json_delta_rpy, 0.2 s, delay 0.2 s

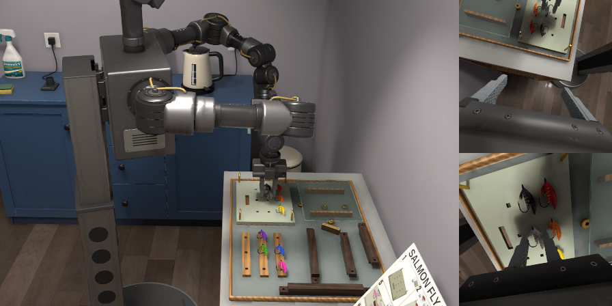R 454 -114 875, 0 0 -100, 96 -28 0, 29. L 528 148 972, -12 -43 -90, -96 27 0, 110. Base. Camera -81 -1517 1850, 24 84 -48, 96 -26 1

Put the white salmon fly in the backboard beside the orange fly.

{"right": {"position": {"x": -0.7, "y": -0.3, "z": -5.2}, "grip": 0.23}}
